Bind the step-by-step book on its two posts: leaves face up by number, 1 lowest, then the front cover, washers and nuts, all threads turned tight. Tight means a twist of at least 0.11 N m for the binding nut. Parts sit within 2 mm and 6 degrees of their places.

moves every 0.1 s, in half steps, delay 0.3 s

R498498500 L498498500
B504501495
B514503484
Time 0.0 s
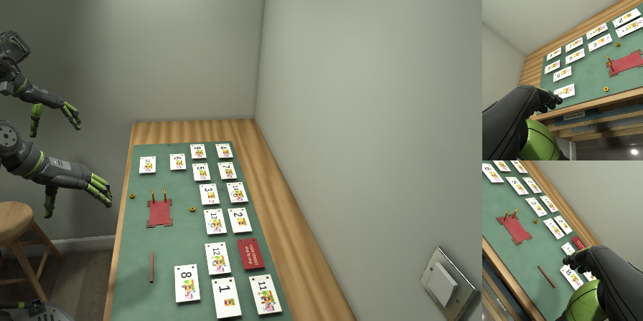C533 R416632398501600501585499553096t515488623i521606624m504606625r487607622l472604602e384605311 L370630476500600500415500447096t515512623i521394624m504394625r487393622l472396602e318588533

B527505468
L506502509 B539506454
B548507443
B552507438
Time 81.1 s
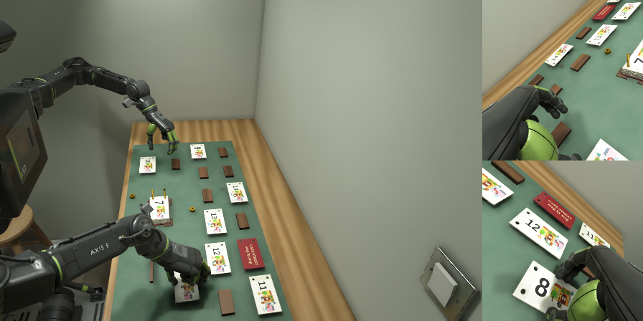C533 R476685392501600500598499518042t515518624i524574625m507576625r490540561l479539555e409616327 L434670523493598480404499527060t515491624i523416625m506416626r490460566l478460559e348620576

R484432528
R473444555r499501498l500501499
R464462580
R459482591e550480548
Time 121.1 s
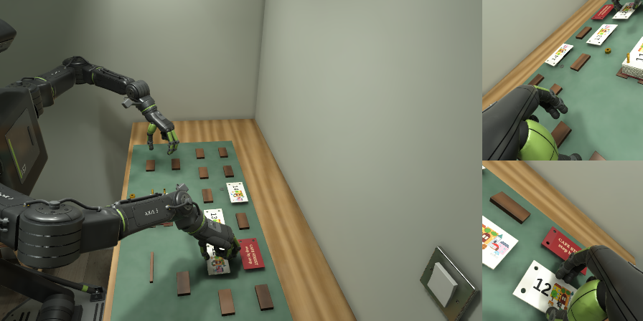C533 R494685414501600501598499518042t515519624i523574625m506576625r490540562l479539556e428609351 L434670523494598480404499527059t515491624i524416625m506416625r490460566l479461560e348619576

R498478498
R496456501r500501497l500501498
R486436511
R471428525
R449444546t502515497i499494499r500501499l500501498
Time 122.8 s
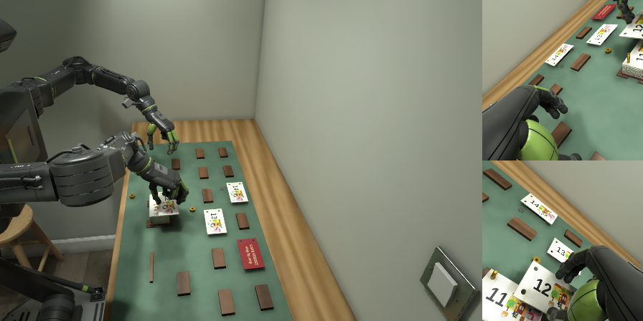C533 R451669455501600500599499517042t514519624i524574625m507576625r490542556l478542551e435596380 L434670523494598480404499527059t515491624i524416625m506416625r490460566l479461560e348619576

hold
hold
hold
R500502500
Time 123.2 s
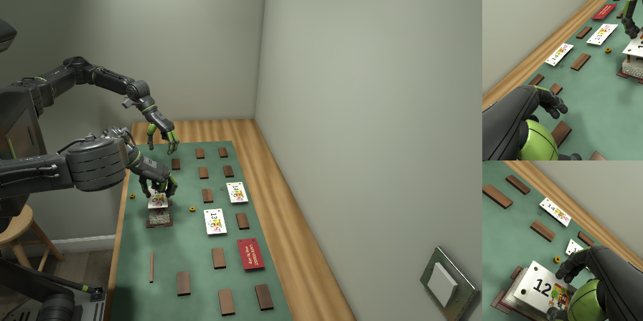C533 R445671461501600500599499517042t514519624i524574625m507576625r490542556l478542551e436597385 L434670523493598480404499527059t515491624i524416625m506416625r490460566l479461560e348619576

R502504500
R502504498
R500502498
R498502498
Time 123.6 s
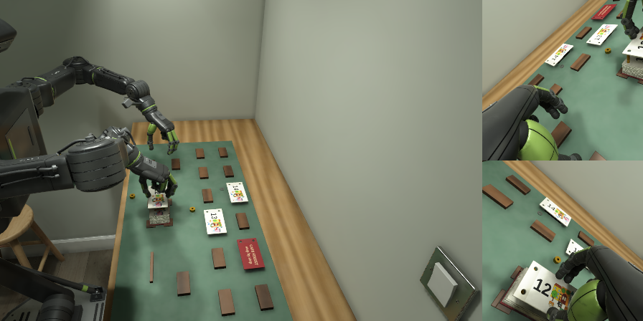C533 R446671461501600500599499517042t514519624i524574625m507576625r490542556l478542551e436598385 L434670523494598480404499527059t515491624i524416625m506416625r490460566l479461560e348619576

R498502498
hold
hold
hold
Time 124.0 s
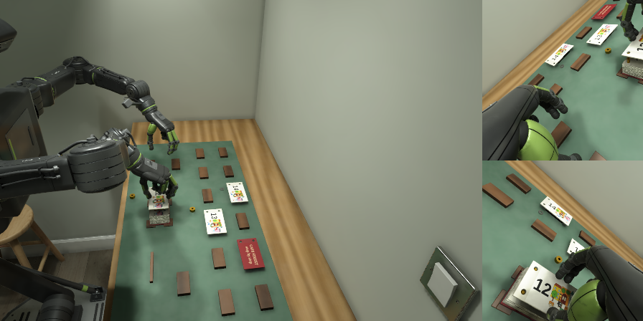C533 R446672461501600500599499517042t514519624i524574625m507576625r490542556l478542551e436599386 L434670523494598480404499527059t515491624i524416625m506416625r490460566l479461560e348619576

R500510498
R500520498
R497524497
R497522497
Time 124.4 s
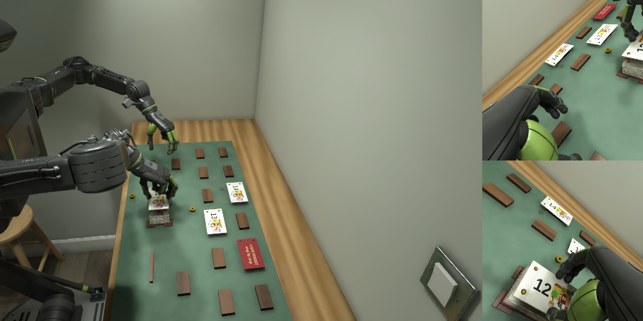C533 R446673461501600500599499517042t514519624i524574625m507576625r490542556l478542551e436599386 L434670523494598480404499527059t515491624i524416625m506416625r490460566l479461560e348619576

R498512498
R498502498
hold
hold
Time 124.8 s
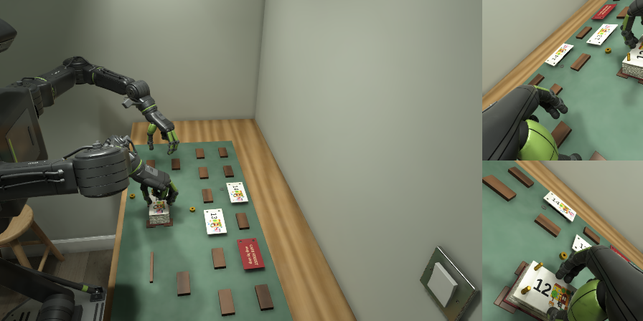C533 R446678461501600500599499517042t514519624i524574625m507576625r490542556l478542551e437602387 L434670523494598480404499527059t515491624i524416625m506416625r490460566l479461560e348619576

Rr500501500
R500498498t502509499i499498500m499495499r500500501l500499501
Rt501499500i500505500m500502500r500499504l501499503
Rt501491500i500510500m500507500r500499506l501498507
Rt501489500m500508500r500499505l500499505
Rt500491500r500500502
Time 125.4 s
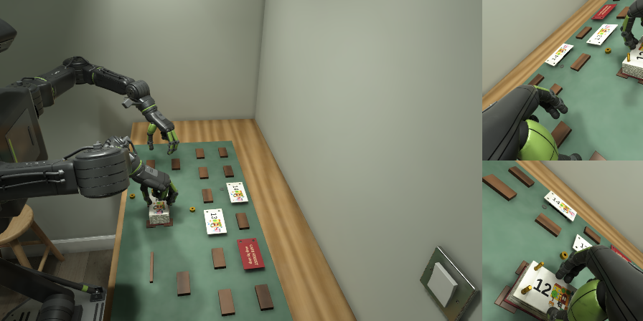C533 R446678461501600500599499517042t514519624i523575625m506577625r490542558l478541552e437603387 L434670523494598480404499527059t515491624i524416625m506416625r490460566l479461560e348619576

Rt500497500m500502500r500500502l500500502
Rr500500502
R500496498
R509484496r500500502l501500501e497486495
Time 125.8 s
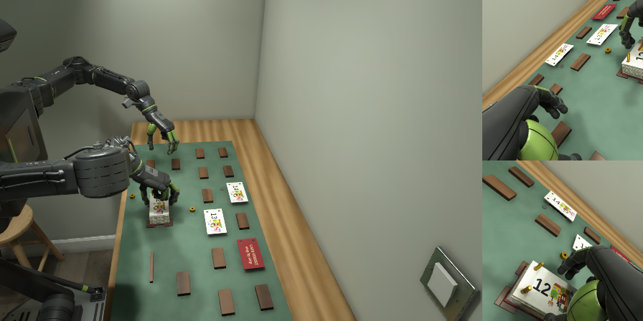C533 R446678461501600500599499517060t515509624i524584625m506584625r490541563l478540558e437603387 L434670523494598480404499527059t515491624i524416625m506416625r490460566l479461560e348619576

R525474492e495480487
R556480484r500499501e496490472
R583490477r500499501e498502464
R599498474e499508467
R603500475500498500500e499508478
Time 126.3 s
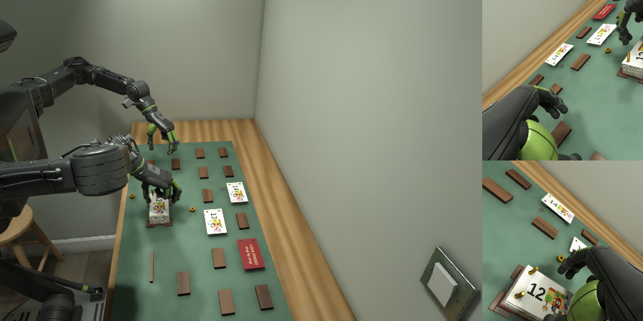C533 R450675460501600500598499517060t515509624i524584625m506584625r490541565l479539559e436600383 L434670523494598480404499527059t515491624i524416625m506416625r490460566l479461560e348619576

R603498475e500512484
R597498476e502516491
R582508480e502516500
R562522482
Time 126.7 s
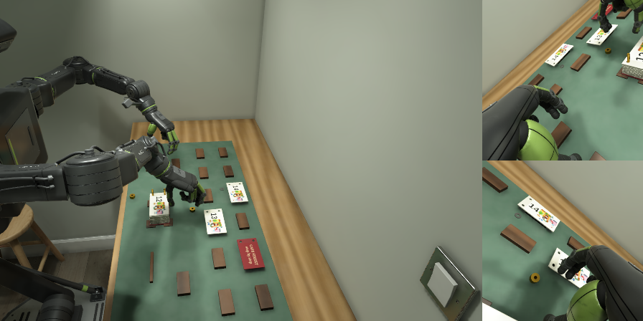C533 R473675455500600500598500518060t515509624i524584625m506584625r490540566l479539559e436602378 L434670523494598480404499527059t515491624i524416625m506416625r490460566l479461560e348619576

R537530490
R515530495
R503522497
R498506498
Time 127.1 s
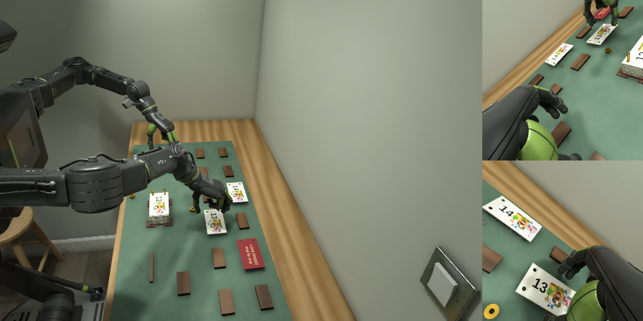C533 R489678451500600500598500518060t515509624i524584625m506584625r490540566l479539559e437606378 L434670523494598480404499527059t515491624i524416625m506416625r490460566l479461560e347619576

hold
hold
R500504498
R500512498
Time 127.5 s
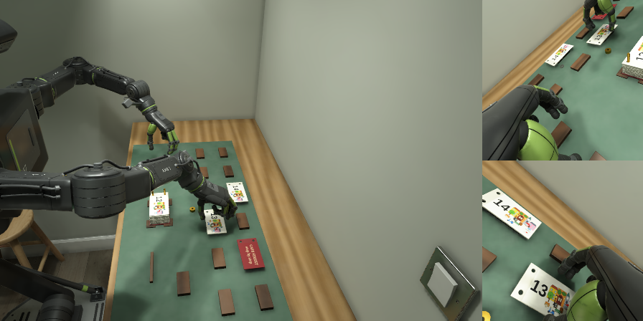C533 R490682451501600500598499518060t515509624i524584625m506584625r490540566l479539559e437608379 L434670523494598480404499527059t515491624i524416625m506416625r490460566l479461560e347619576

R498514498
R498512498
hold
hold
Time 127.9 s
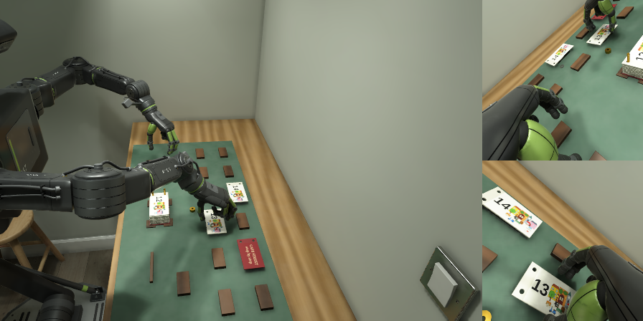C533 R490684451501600500598499518060t515509624i524584625m506584625r490540566l479539559e438610379 L434670523494598480404499527059t515491624i524416625m506416625r490460566l479461560e347619576

hold
hold
R499498496
hold
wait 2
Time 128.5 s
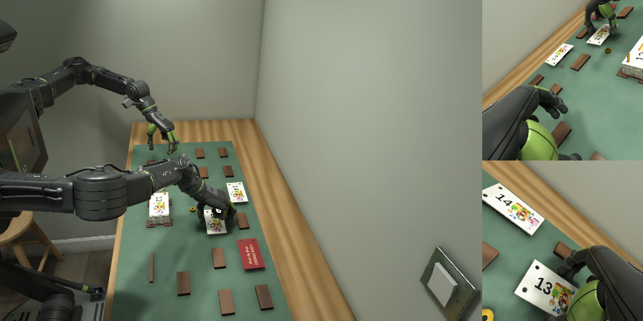C533 R490685451501600500598499518060t515509624i524584625m506584625r490540566l479539559e438610379 L434670523494598480404499527059t515491624i524416625m506416625r490460566l479461560e347619576

Rt500512500i500488500m500488500
hold
Rt500512500i500489500m500489500
R498500498t500505499i500498500m500498499r500500499
Rt501508499i500498500m500497499r500500497l500500498
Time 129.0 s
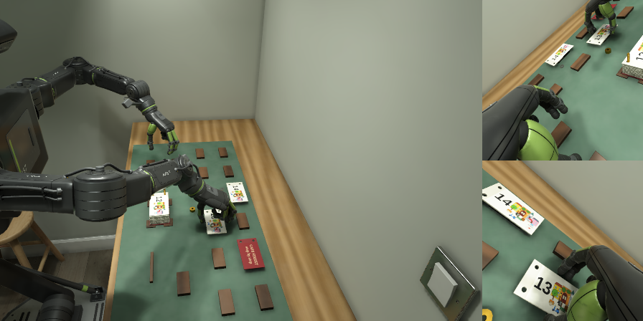C533 R490685450501600500598499518049t515515624i524578625m506578626r490540566l479539559e438610379 L434670523494598480404499527059t515491624i524416625m506416625r490460566l479461560e347619576

Rt501509498m500496498
Rt501510498i499497499r500500497l500500497
Rt501511498m500494498r500500497
Rt501512498i499496499l501501498
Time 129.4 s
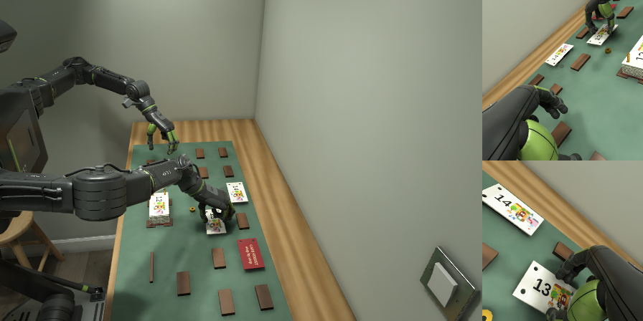C533 R490685451501600500598499518042t515518624i524574625m506576625r490540564l479540558e438610379 L434670523494598480404499527059t515491624i524416625m506416625r490460566l479461560e347619576

Rt501513498i500495499m500493498r500500497l501501498
R498490498t502514497l501501498
R498474498r500501497l500500498
R494452499e497472497
R482436502t502514498m499492498r500501498l500500498e492456492
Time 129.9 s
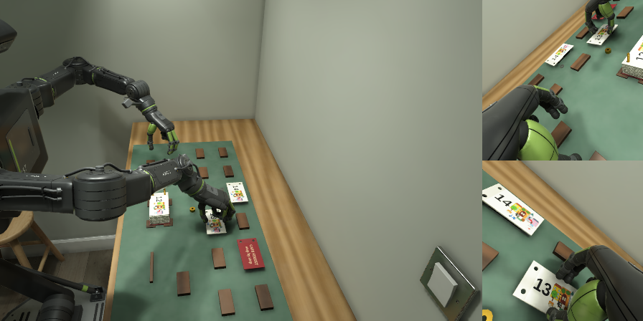C533 R490685451501600500598499518042t514518624i524574625m507576625r490540560l479540554e438610379 L434670523494598480404499527059t515491624i524416625m506416625r490460566l479461560e348619576

R461436507
R435450510
R419468514r500501499l500501499
R410486518
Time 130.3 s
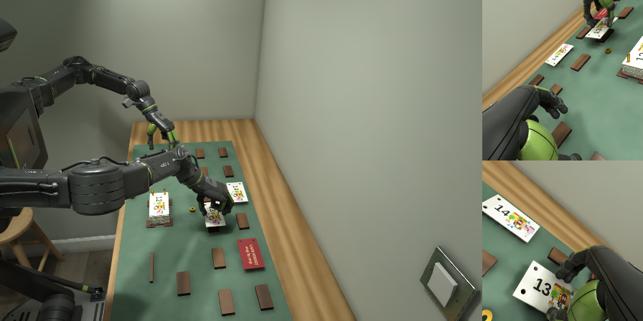C533 R487674451501600500598499518042t514519624i524574625m507576625r490541558l479541552e436602377 L434670523493598480404499527059t515491624i524416625m506416625r490460566l479461560e347619576

R404496519e499484515
R404498519r499501499e499484525
R406500519e500486529
R414500517e501492531
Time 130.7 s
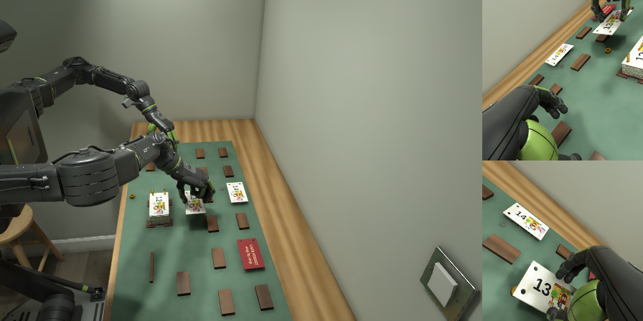C533 R469669455501600501598499518042t514519624i524574625m507576625r490542557l478541551e435598378 L434670523494598480404499527059t515491624i524416625m506416625r490460566l479461560e347619576

R433502511502502500500e502496526
R454508506
R476510503500500502500
hold
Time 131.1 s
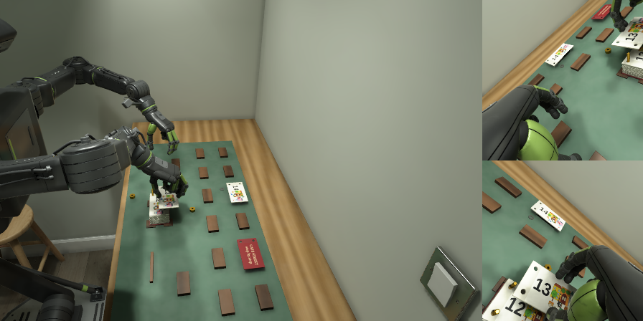C533 R450669460501600501598499518042t514519624i524574625m507576625r489543556l478542551e435596384 L434670523493598480404499527059t515491624i524416625m506416625r490460566l479461560e348619576

hold
hold
hold
R500500498
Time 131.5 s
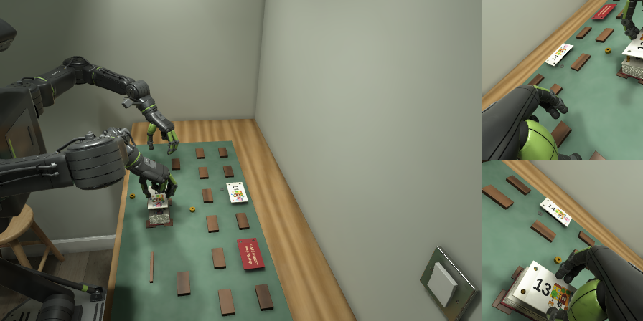C533 R446671461501600501598499517042t514519624i524574625m507576625r489543556l478542551e436597385 L434670523494598480404499527059t515491624i524416625m506416625r490460566l479461560e348619576

R500502498
R500502498
R500502498
R498504498
hold
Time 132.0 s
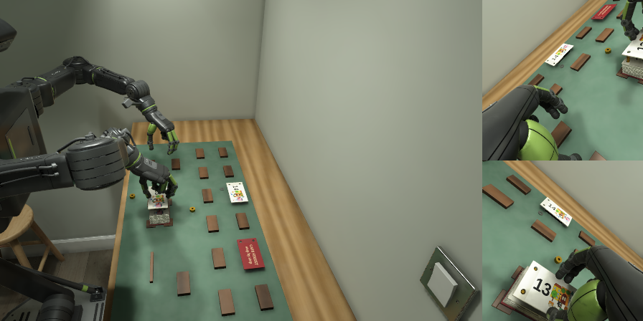C533 R446672461501600501599499517042t514519624i524574625m507576625r489543556l478542551e436597385 L434670523494598480404499527059t515491624i524416625m506416625r490460566l479461560e348619576

hold
hold
R500496498
R500492498
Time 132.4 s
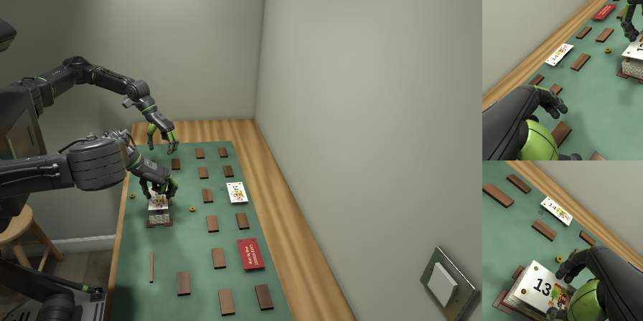C533 R446672461501600501599499517042t514519624i524574625m506576625r489543556l478542551e436597386 L434670523494598480404499527059t515491624i524416625m506416625r490460566l479461560e348619576

hold
hold
hold
R499496496
hold
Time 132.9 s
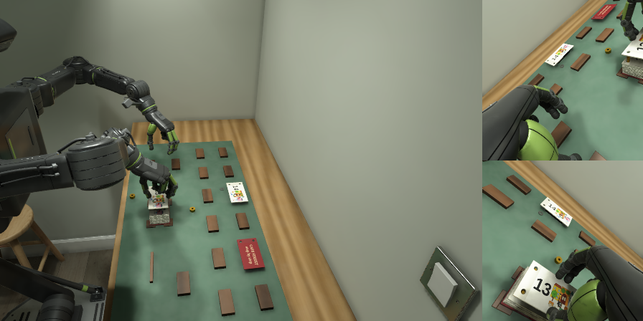C533 R446672461501600501598499517042t514519624i524574625m506576625r489543556l478542551e436597386 L434670523494598480404499527059t515491624i524416625m506416625r490460566l479461560e348619576

R497500497
R498502498
R500502498
R500504498
hold
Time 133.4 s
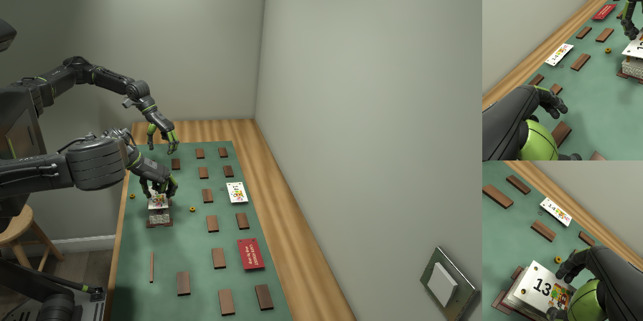C533 R446672461501600501598499517042t514519624i524574625m506576625r489543556l478542551e436597385 L434670523494598480404499527059t515491624i524416625m506416625r490460566l479461560e348619576

hold
hold
R498494498
R498490498
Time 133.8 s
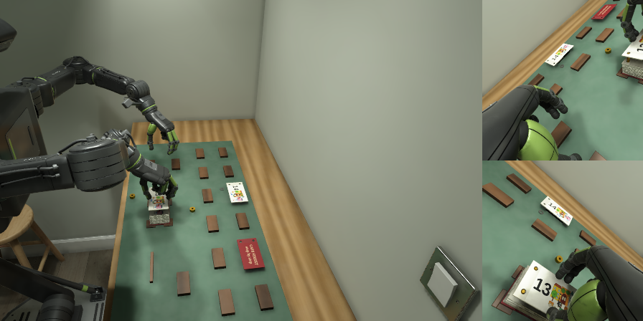C533 R446673461501600501598499517042t514519624i524574625m506576625r489543556l478542551e436598385 L434670523494598480404499527059t515491624i524416625m506416625r490460566l479461560e348619576

hold
hold
hold
R499498496
